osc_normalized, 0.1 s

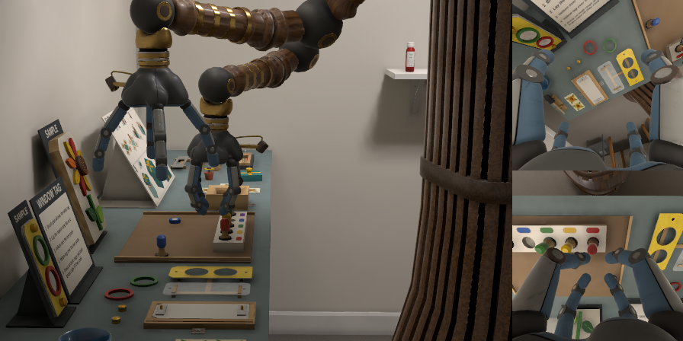R 503 -121 914, 3 -1 -100, 85 53 2, 46, tips 0 -32 179, 33 0 178, 0 33 179, -33 0 179. L 657 163 1079, 0 0 -100, 0 -100 0, 195, tips 0 110 179, 110 0 179, 0 -110 179, -110 0 179. Base. Camera 778 1674 1365, -20 -96 -20, -98 21 0

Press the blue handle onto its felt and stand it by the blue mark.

[0.137, 0.024, 0.002, 0.000, 0.000, 0.000, 0.53, 0.000, 0.000, 0.000, 0.000, 0.000, 0.000, 0.000, 0.000, 0.000, 0.000, 0.000, 0.000, 0.002, 0.002, -0.002, 0.000, 0.000, 0.000, -1.00, 0.000, 0.000, 0.000, 0.000, 0.000, 0.000, 0.000, 0.000, 0.000, 0.000, 0.000, 0.000, 0.000, 0.000, 0.000]
